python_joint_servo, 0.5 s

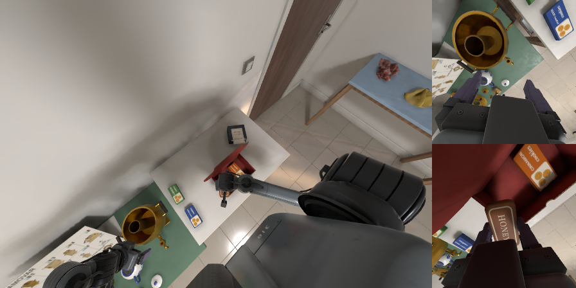R joints -25 14 -26 115 -12 -86 80, 230 -126 126, 0 0 -100, -62 -78 0, 56. L joints 41 70 -74 119 -68 -28 71, 300 340 211, 0 0 -100, -86 -50 0, 94. Torso joints 656. Base. Head -43 68. Camera 202 -39 964, 27 -26 -93, -68 -73 0
right.servo_j([-0.435, 0.245, -0.456, 2.010, -0.205, -1.509, 1.388])
right.gripper.move(0.056)
left.servo_j([0.709, 1.227, -1.299, 2.070, -1.193, -0.489, 1.235])
left.gripper.move(0.094)
torso.move(0.656)
base.move(0.000, 0.000, 0.000)
head.move(-0.752, 1.186)

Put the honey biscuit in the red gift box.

right.servo_j([-0.474, 0.160, -0.170, 1.984, -0.591, -1.467, 0.959])
right.gripper.move(0.052)
left.servo_j([0.711, 1.227, -1.298, 2.072, -1.196, -0.488, 1.238])
torso.move(0.655)
